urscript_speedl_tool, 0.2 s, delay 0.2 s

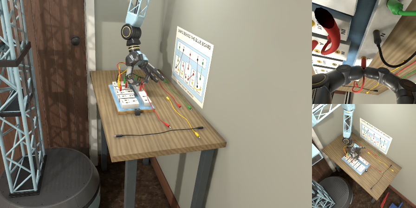R -39 535 1299, 24 89 -39, 84 0 54, 0, tips 0 -12 159, 30 122 159, 0 9 161, -30 124 157. Camera 616, 4 44 90, 100 -8 0

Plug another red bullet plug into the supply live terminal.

speedl(in_tool([0.014, 0.001, 0.024, 0.00, 0.00, 0.00]), a=5)
rq_move(255)
set_thumb([0.000, 0.009, -0.002])
set_index([0.000, -0.012, 0.007])
set_middle([0.000, -0.012, -0.006])
set_ring([0.000, -0.018, 0.015])
